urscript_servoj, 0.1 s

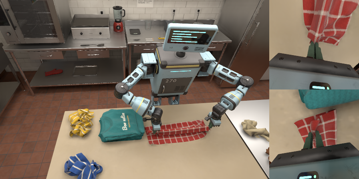R joints 98 49 -105 109 79 -73 -28, 428 -240 895, 1 0 -100, -100 -1 -1, 12. L joints 101 47 -109 109 -99 71 -27, 428 229 898, 0 0 -100, -100 1 0, 2. Torso joints 491. Base. Camera 1151 -508 2004, -74 10 -67, 11 99 3
servoj([1.7080, 0.8571, -1.8357, 1.9087, 1.3717, -1.2675, -0.4857]) # right
rq_move(228) # right
servoj([1.7670, 0.8145, -1.9034, 1.9013, -1.7287, 1.2385, -0.4634]) # left
rq_move(250) # left
set_torso([0.491])
set_base([0.000, 0.000, 0.0000])

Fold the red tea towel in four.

servoj([1.6824, 0.8189, -1.8673, 1.8275, 1.3562, -1.2115, -0.5147]) # right
rq_move(239) # right
servoj([1.7208, 0.7758, -1.9100, 1.8183, -1.7484, 1.1976, -0.4947]) # left
rq_move(255) # left
